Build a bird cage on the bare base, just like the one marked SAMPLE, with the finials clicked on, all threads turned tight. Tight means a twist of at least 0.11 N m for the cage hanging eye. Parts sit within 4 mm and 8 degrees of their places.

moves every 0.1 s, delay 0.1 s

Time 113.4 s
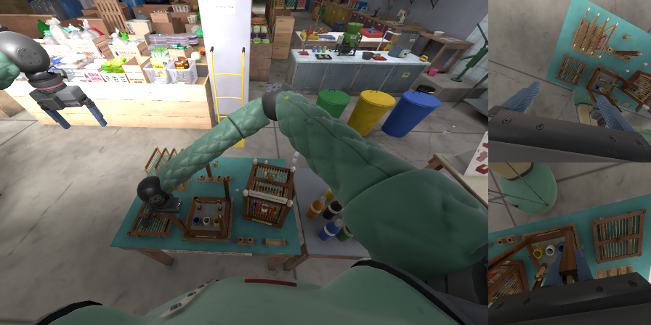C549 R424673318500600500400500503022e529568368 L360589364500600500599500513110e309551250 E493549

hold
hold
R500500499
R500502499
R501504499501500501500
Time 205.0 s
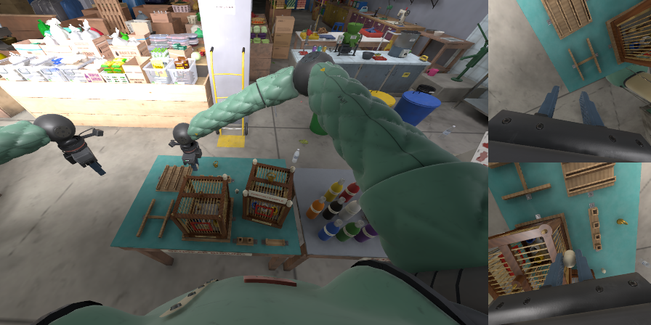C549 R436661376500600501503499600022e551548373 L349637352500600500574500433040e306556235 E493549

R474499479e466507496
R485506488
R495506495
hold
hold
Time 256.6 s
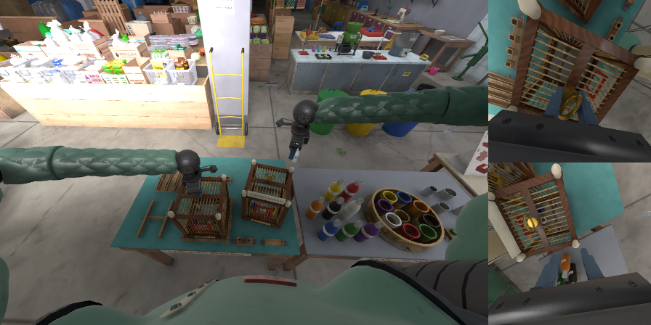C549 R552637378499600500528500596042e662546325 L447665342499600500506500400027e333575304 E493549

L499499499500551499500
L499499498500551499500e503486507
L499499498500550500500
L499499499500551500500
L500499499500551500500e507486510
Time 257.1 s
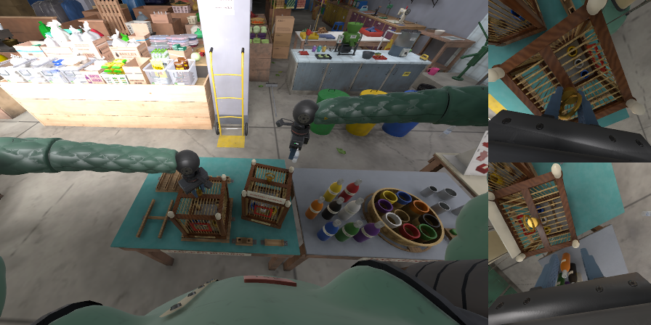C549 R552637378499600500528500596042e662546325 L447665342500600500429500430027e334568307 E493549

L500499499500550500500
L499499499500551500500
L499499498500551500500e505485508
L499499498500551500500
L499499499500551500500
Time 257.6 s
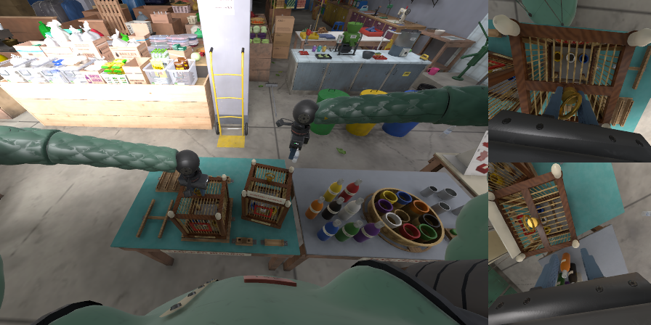C549 R552637378499600500528500596042e662546325 L447665342500600501404500528027e336560310 E493549

Re496501505 L499499499500550500500e508485509
L500499499500544500500
L499499499500535500500
L499499498500521500500
hold
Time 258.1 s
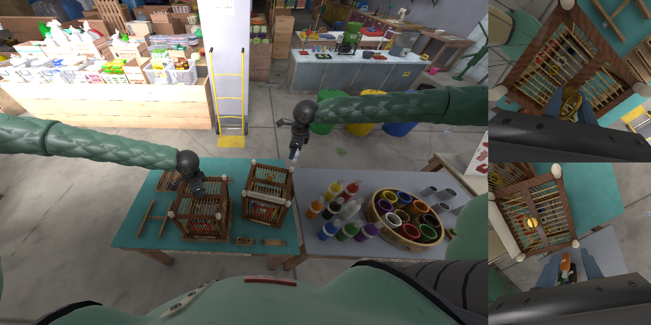C549 R552637378499600500528500596042e662546325 L447665342500600500452500588027e338552314 E493549

hold
L499499499500500500527
hold
hold
hold
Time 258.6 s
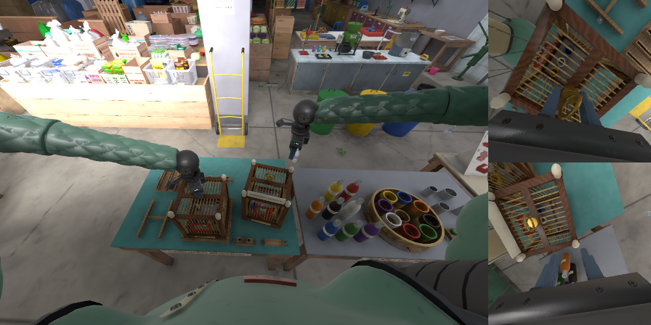C549 R552637378499600500528500596042e662546325 L447665342500600500463500593034e339552314 E493549

hold
hold
L499499498500499500500
L499499498500489500500
L499499499500477500500
L499499499500464500500
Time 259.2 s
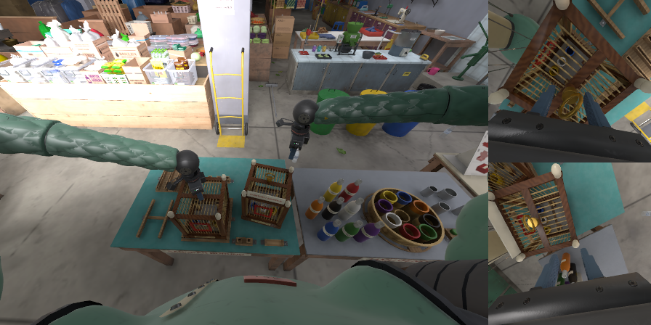C549 R552637378499600500528500596042e662546325 L447665342500600500457500590054e338552313 E493549

L500499498500453500500e497514497
L499499499500449500500
L499499499500448500500
L499500499501449500500e497515496
L500500498501447500500
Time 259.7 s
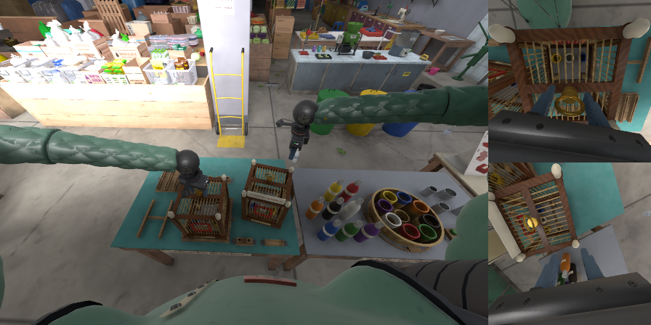C549 R552638378499600500528500596042e662546325 L447665342500600500404500529054e336560310 E493549

L499499498500448500500
L499499498500447500500e497516495
L499499499500447500500
L499499499500448500500
L499499499500447500500e501515497
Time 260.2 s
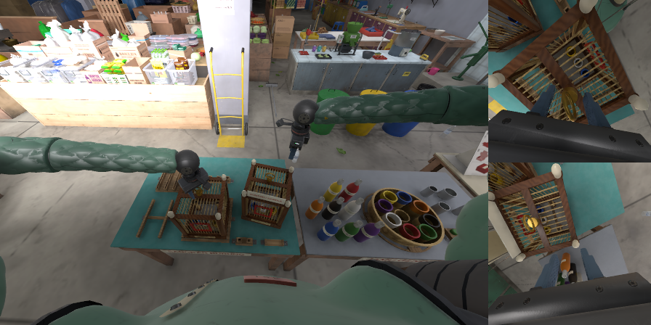C549 R552637378499600500528500596042e662546325 L447665342500600500430500428054e334568307 E493549

L500499499500448500500
L500499499500448500500
L499499498500448501500e499515496
L499499499501447501500
L499499499501447500500e500513496
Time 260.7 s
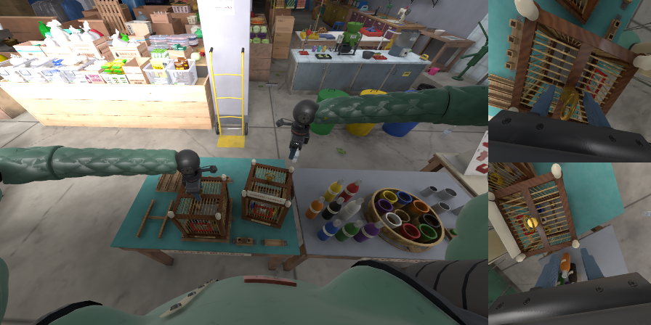C549 R552637378499600500528500596042e662546325 L447665342499600500521500402054e333576303 E493549

L499500498500447500500
L499499498500448500500
L500499499500447500500e501515496
L500499499500448500500
L500499498500449500500
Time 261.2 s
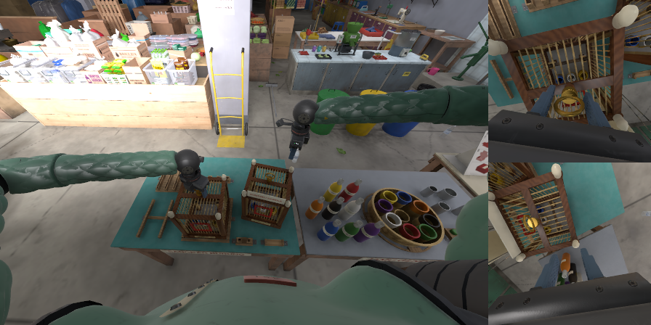C549 R552637378499600500528500596042e662546325 L447665342500600499593500464054e332583300 E493549

L499499499501447500500e501514495
L499499499501448500500
L499500498500448500500
L500499499500449500500e501515495
L499499499501449500500
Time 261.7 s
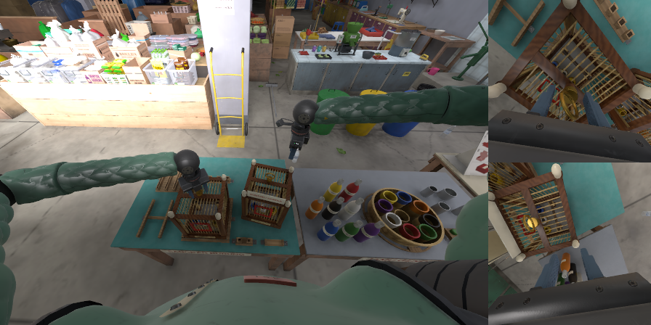C549 R552637378499600500528500596042e662546325 L447665342500600499581500558054e332592296 E493549

L500499499501447500500e502514495
L499499499500449500500
L499499499500454500500
L500500498500465500500e503511498
L500499499500479500500
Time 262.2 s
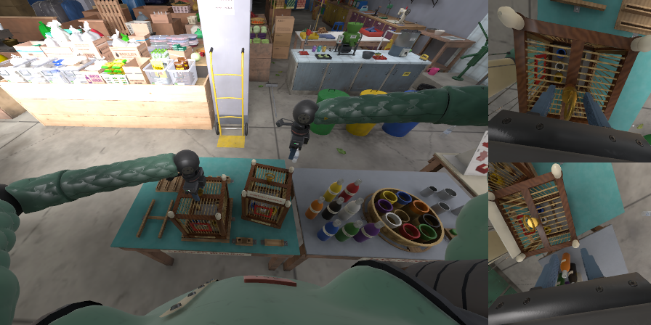C549 R552637378499600500528500596042e662546325 L447665342500600500510500600054e332599292 E493549

hold
hold
L499499498501500500460
L499499498501500500460
L499499498500500500460
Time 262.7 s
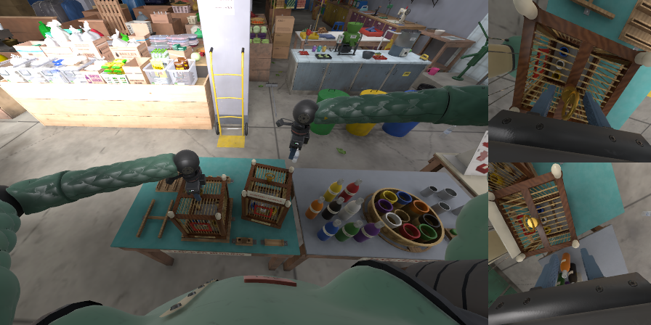C549 R552637378499600500528500596042e662546325 L447665342501600500491500600054e332600291 E493549

L499499499500500500466
hold
hold
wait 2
L500499499500501500500
L500499499500511500500
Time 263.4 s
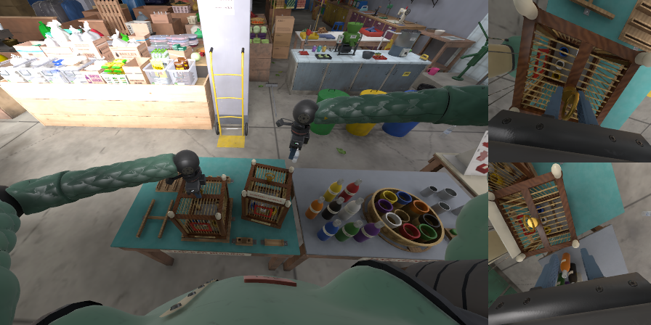C549 R552637378499600500528500596042e662546325 L447665342500600500491500600027e332600291 E493549

L499499499500524500500
L499499498500536500500e501489508
L499499498500546500500
L499499499500551500500
L499499499500552500500e502485511
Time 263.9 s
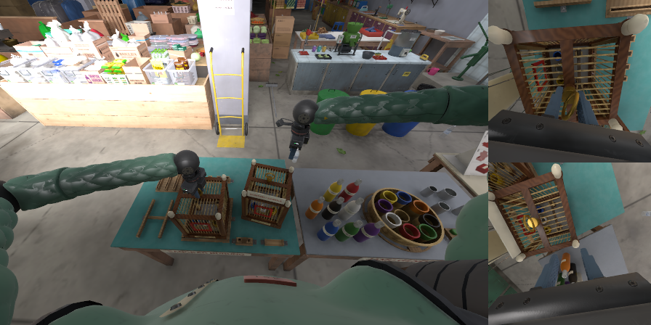C549 R552637378499600500528500596042e662546325 L447665342500600500541500591027e332596293 E493549

L499499499500552500500
L500499499500553500500
L500499499500552500500e503487510
L499499499500553500500
L499499499500552500500
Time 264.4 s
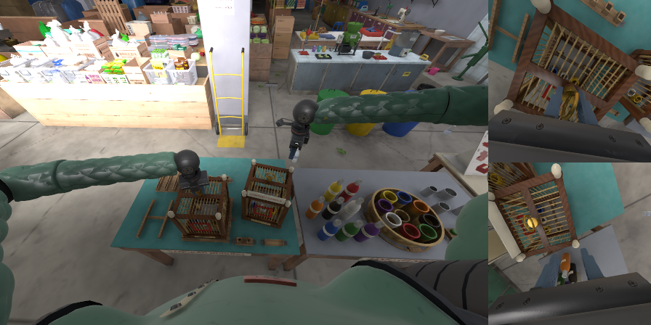C549 R552637378499600500528500596042e662546325 L447665342500600500599500515027e331588297 E493549

L499499498500551500500e503485510
L499499499500552500500
L500499499500552500500
L500499499500552500500e505486511
L499499499500553500500
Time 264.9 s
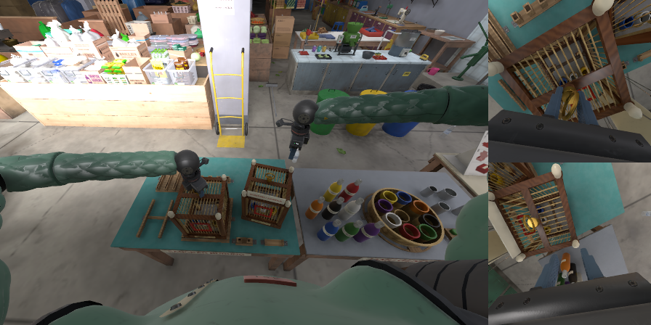C549 R552637378499600500528500596042e662546325 L447665342500600500568500427027e332581301 E493549

L499499499500552500500
L499499498500553500500
L499499498500553500500e505484510
L500499498500553500500
L500499499500552500500
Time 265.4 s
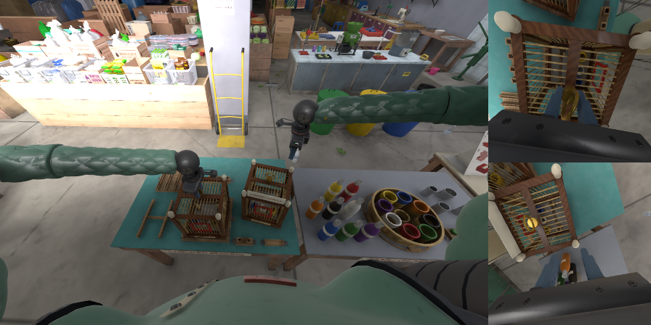C549 R552637378499600500528500596042e662546325 L447665342500600500476500403027e333573305 E493549

L499499499500552500500
L499499499500552500500e507486510
L499499499500552500500
L500499499500553500500
L499499498500553500500e508485510
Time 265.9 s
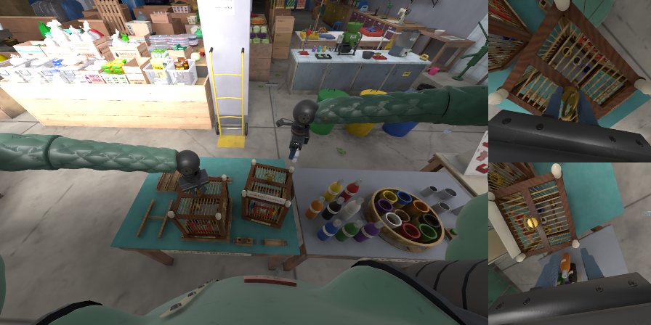C549 R552637378499600500528500596042e662546325 L447665342500600500406500466027e335565308 E493549

L499499498500553500500
L499499499500553500500
L500499499500552500500e508485510
L499499498500552500500
L499499499500546500500
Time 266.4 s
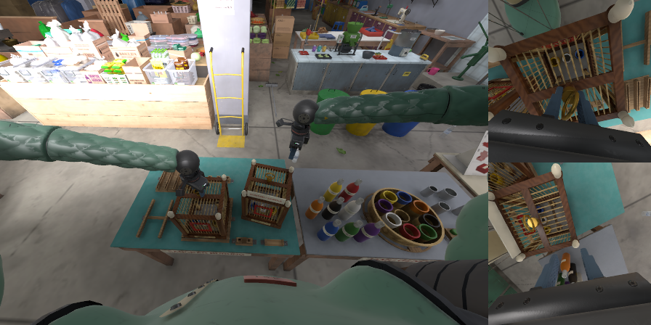C549 R552637378499600500528500596042e662546325 L447665342500600500420500560027e337556312 E493549

L499499499500536500500
L499499498500522500500
hold
hold
L499499499500500500527
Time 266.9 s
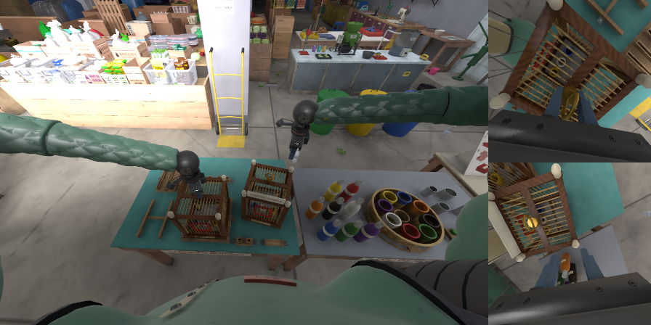C549 R552638378499600500528500596042e662546325 L447665342500600500463500593027e339552314 E493549

hold
hold
hold
hold
hold
L500499499500499500500
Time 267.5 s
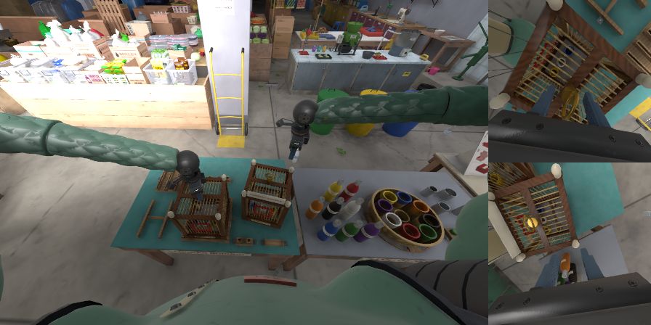C549 R552638378499600500528500596042e662546325 L447665342500600500463500593054e339552314 E493549

L500499499500489500500
L499499498500476500500e500506500
L499499498500462500500
L499499498500452500500
L499500499501448500500
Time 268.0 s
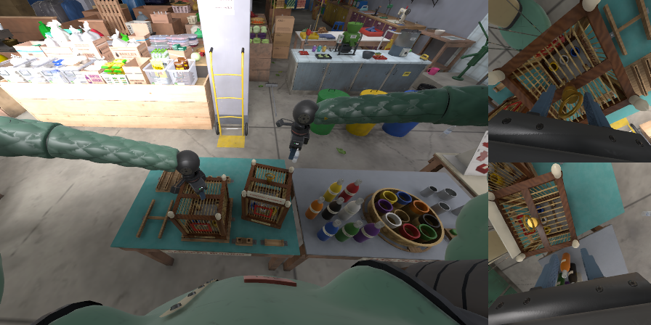C549 R552638378499600500528500596042e662546325 L447665342500600500427500568054e338555313 E493549

L499499499501447500500e497515496
L499499499500447500500
L499499499500447500500
L499499499501447500500
L499499498501446500500e498517495
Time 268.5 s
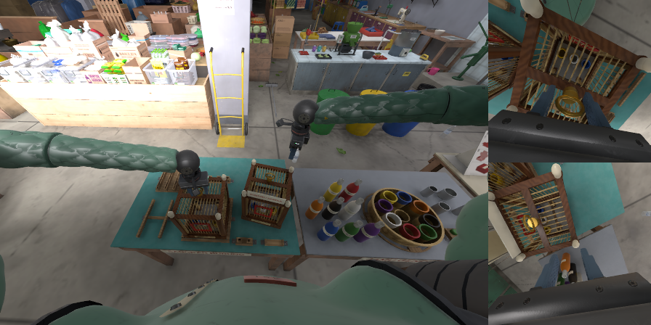C549 R552637378499600500528500596042e662546325 L447665342500600500403500475054e335563309 E493549

L499500498500447500500
L500499499500447500500e499514497
L499499498500446500500
L499499499500446500500
L499500499500446500500e500515496
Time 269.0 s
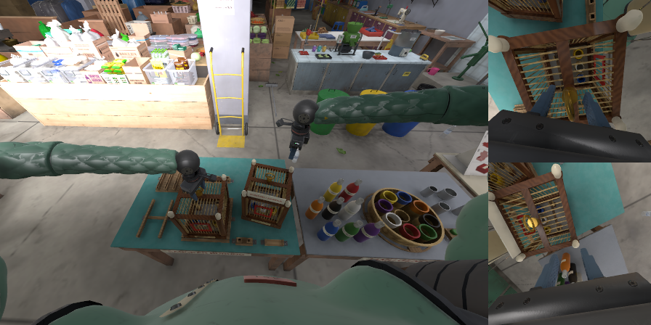C549 R552637378499600500528500596042e662546325 L447665342500600500471500404054e333572305 E493549

L499499499500447500500
L499499498500446500500
L499500498500446500500e500516495
L500499499501445500500
L500499499500446500500
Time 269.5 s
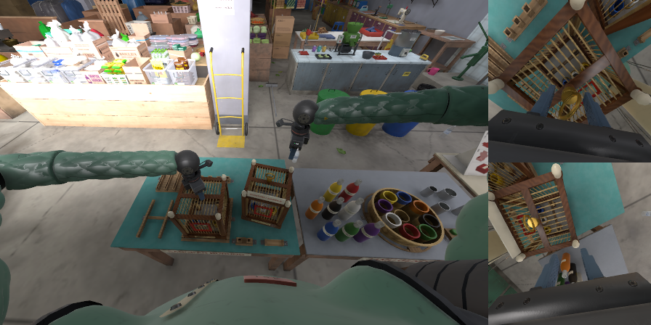C549 R552637378499600500528500596042e662546325 L447665342500600500565500424054e332580301 E493549

L500499498500445500500e501515496
L499499498500446500500
L499499499500446500500
L500500499500447500500e502514496
L500499499500447500500
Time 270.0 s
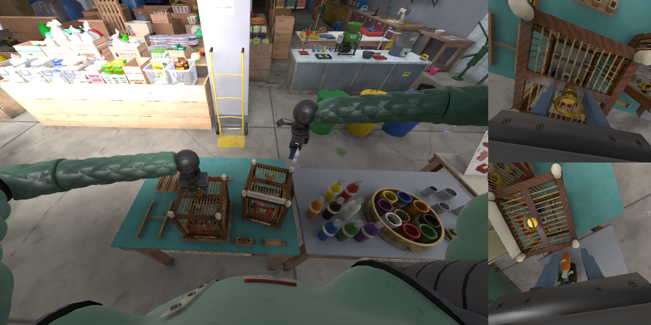C549 R552637378499600500528500596042e662546325 L447665342500600499600500506054e331588297 E493549

L499499499501447500500
L499500498500454500500e502513496
L499499498500463500500
L500498499500478500500
L500499499500492500500
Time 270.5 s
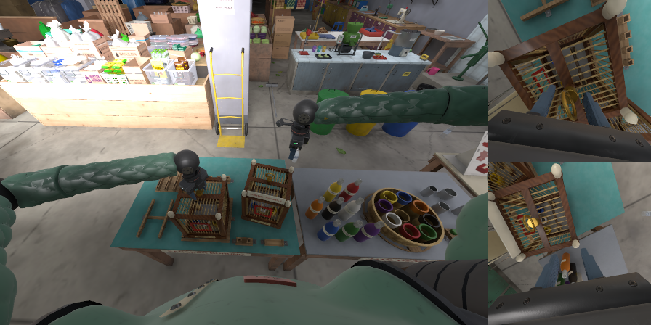C549 R552637378499600500528500596042e662546325 L447665342501600499554500584054e332595294 E493549

hold
L499499499
L499499499500500500460
L499499499500500500460
L499499498501500500460
L499499498501500500460
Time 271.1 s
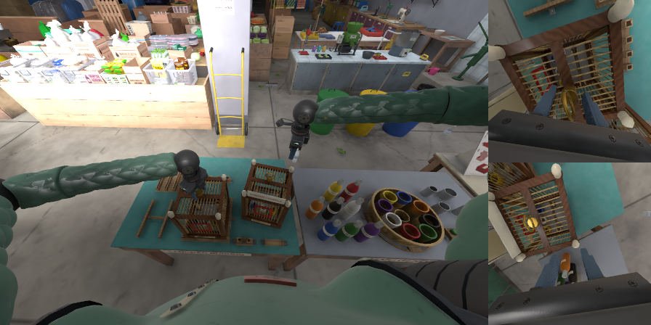C549 R552637378499600500528500596042e662546325 L447665342501600499551500586038e332595294 E493549

L499499499500500500473
hold
hold
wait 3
L500499498500501500500
L500499498500511500500
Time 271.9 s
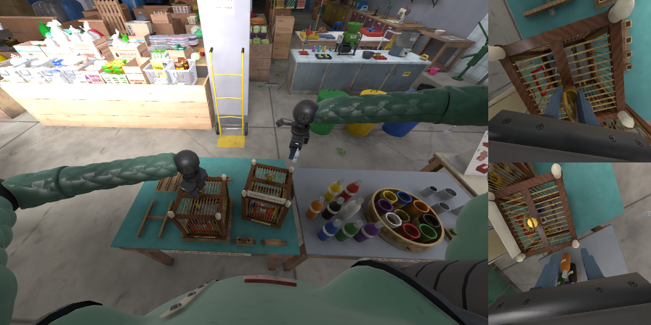C549 R552637378499600500528500596042e662546325 L447665342500600500551500586027e332595294 E493549

L499499499500523500500
L499499499500535500500e501489508
L499499499500545500500
L500499499500550500500
L500499499500550500500e502487510
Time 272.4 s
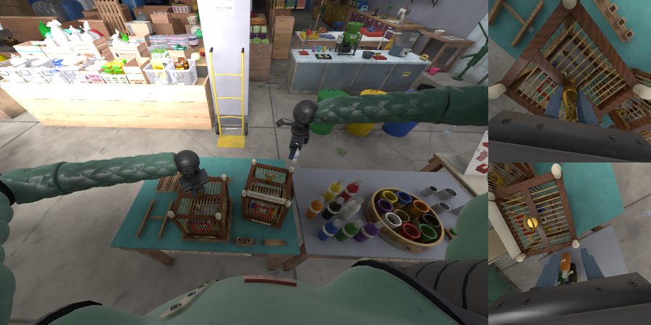C549 R552637378499600500528500596042e662546325 L447665342500600500591500542027e331591296 E493549

L499499498500550500500
L499499499500551500500
L499499499500550500500e503485510
L499499499500550500500
L499499499500551500500
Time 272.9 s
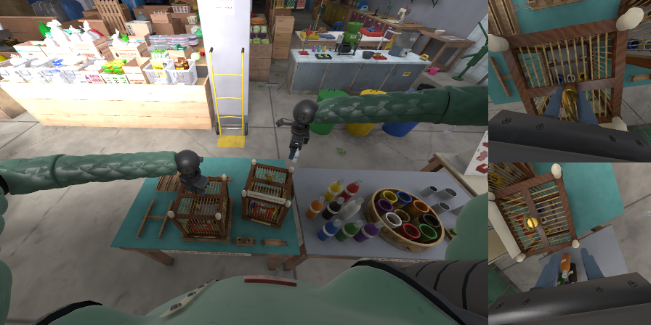C549 R552637378499600500528500596042e662546325 L447665342500600500587500451027e332584300 E493549

L500499498500551500500e505488510
L500499498500550500500
L499499499500550500500
L499499499500551500500e505485510
L499499499500549500500
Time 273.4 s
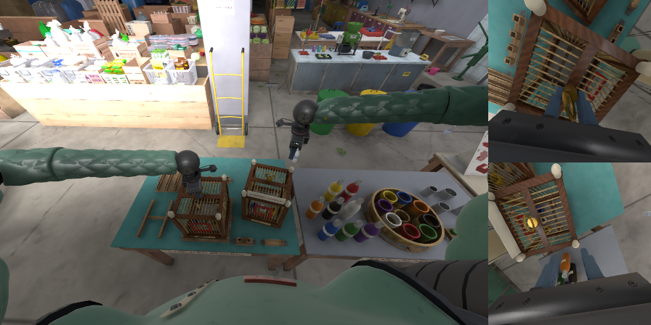C549 R552637378499600500528500596042e662546325 L447665342500600500510500401027e332577303 E493549

L499499499500543500500
L499499498500535500500
L500499498500526500500
L500499499500519500500
L499499499500511500500
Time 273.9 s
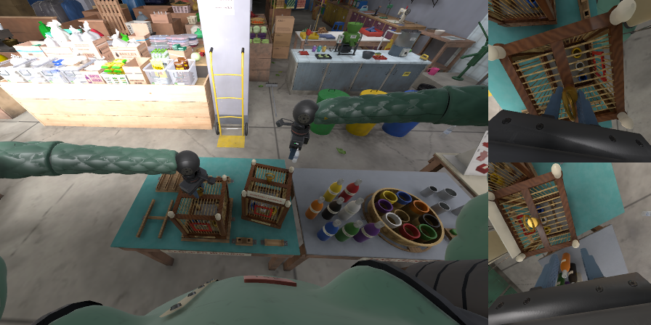C549 R552637378499600500528500596042e662546325 L447665342500600501447500415027e333571305 E493549

hold
hold
L500499498500501500527
hold
hold
hold
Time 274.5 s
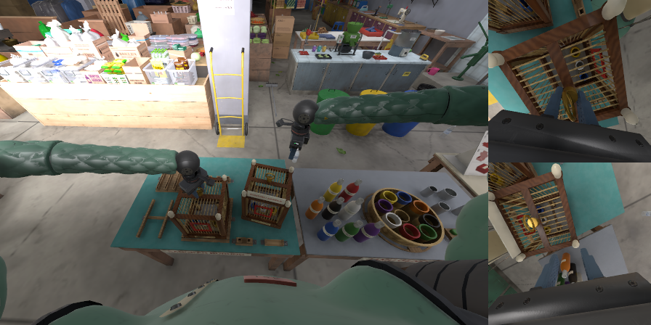C549 R552637378499600500528500596042e662546325 L447665342500600501441500419039e333570306 E493549

hold
L499499499
hold
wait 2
L499492499e503494504
L499482499
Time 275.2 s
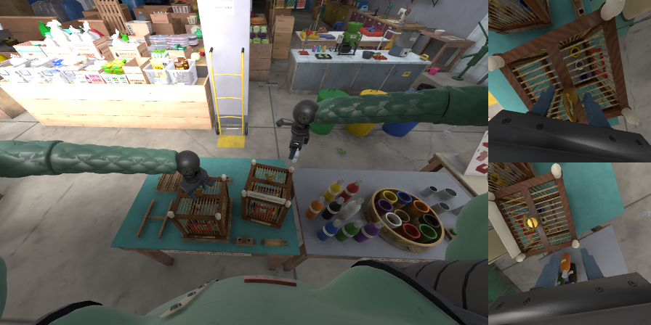C549 R552637378499600500528500596042e662546325 L447666342500600500441500419054e333570306 E493549

L500470499
L499461499
L493461501
L486464505
L475467511e487480484
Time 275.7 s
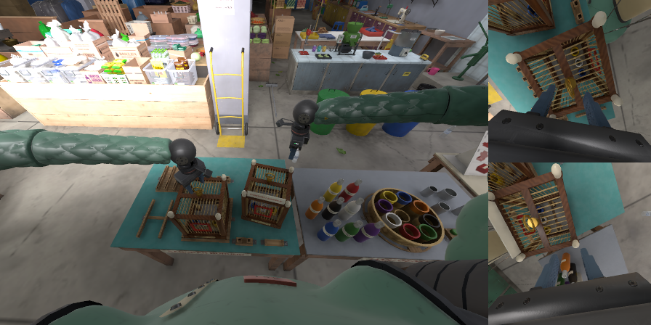C549 R552637378499600500528500596042e662546325 L446650343500600501441500420054e331562304 E493549

L464467517e483479477
L459470519e482483474
L458471520e485487475
L459475519e486488477
L462481517e490492481
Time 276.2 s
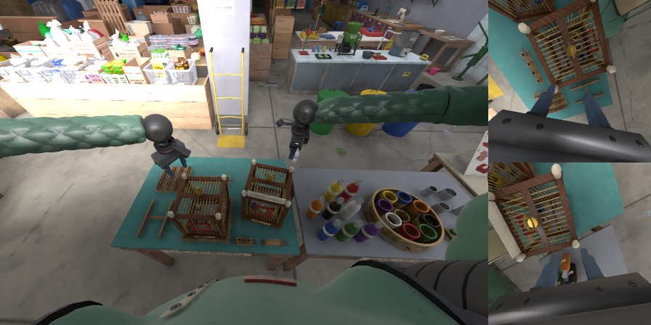C549 R552637378499600500528500596042e662546325 L428633352500600501441500419054e321551290 E493549

Re496501505 L472491513
L483500508
L493500504
L498502500
hold
